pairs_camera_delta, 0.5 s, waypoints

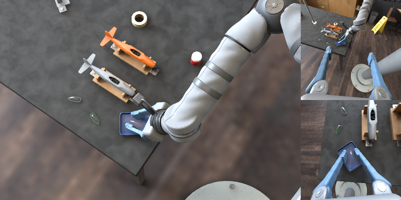R -47 63 1185, -51 4 86, 42 -86 29, 22. L -73 266 873, 36 -60 72, 91 39 -13, 124. Camera 1168, -1 -31 -95

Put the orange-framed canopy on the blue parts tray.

R: position x=+25 y=-11 z=-71 grip=+40
